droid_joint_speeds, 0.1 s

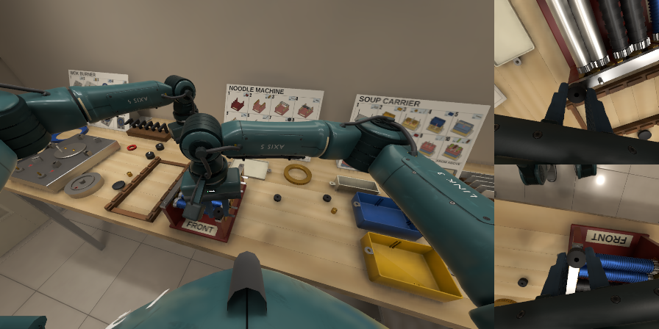R joints 87 3 -84 103 -92 97 -87, 333 69 143, 0 -1 -100, -11 99 -1, 25. L joints 99 29 -102 74 -80 85 81, 559 173 144, 0 0 -100, -61 79 0, 25. Torso joints 439. Base. Head 0 42. Camera 113 0 493, 74 0 -67, 0 -100 0

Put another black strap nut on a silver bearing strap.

[0.00, 0.02, 0.00, 0.08, -0.08, -0.02, 2.19, 1.00, -0.07, 0.01, 0.12, 0.00, -0.09, 0.07, -2.06, 0.99, -0.001, 0.000, 0.000, 0.00, 0.00, 0.00]
